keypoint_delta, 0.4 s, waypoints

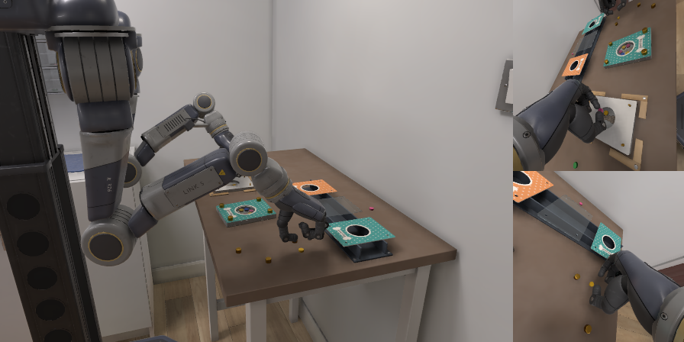R 92 393 639, 0 100 0, 98 0 18, 9, tips 17 30 106, 18 64 108, 6 43 74, -10 40 66, -22 39 60. L -73 386 1000, 1 100 0, -84 1 55, 0, tips 18 -35 106, 19 -55 108, 6 -44 69, -10 -41 61, -22 -41 55. Base. Camera 416, 0 34 94, 100 1 0

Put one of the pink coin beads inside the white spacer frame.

R500500499496501500505501502t500500500i500500500m500500500r500500500l501500499 L489523495497500501496500501t500499500i500501500m500500501r500500500l500500500
